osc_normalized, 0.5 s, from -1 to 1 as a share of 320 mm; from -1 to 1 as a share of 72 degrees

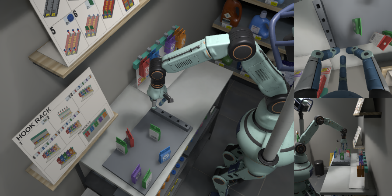R 484 234 1041, -1 -1 -100, 74 67 -1, 18, tips 0 -18 146, 15 9 147, -14 8 146. Base. Camera 97 997 2184, 31 -53 -79, -87 -50 0

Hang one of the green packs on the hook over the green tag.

[-0.047, 0.194, -0.125, -0.006, 0.000, -0.132, 0.74, 0.000, 0.000, 0.000, 0.000, 0.000, 0.000, 0.000, 0.000, 0.000, 0.000, 0.000, 0.000]
